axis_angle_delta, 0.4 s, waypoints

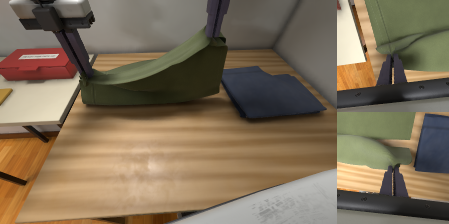R 456 -215 1030, -7 1 -100, -22 -98 0, 4. L 539 103 924, 0 0 -100, -22 -98 0, 6. Base. Head -16 50. Camera 144 -21 1161, 62 -18 -77, -27 -96 0

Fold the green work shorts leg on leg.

right position: 0.0 0.0 0.0; rotation: -0.74 -0.45 -0.50 0.1; gripper: 0.0
left position: 0.0 0.0 0.0; gripper: 0.7
base: 0.0 0.0 0.0
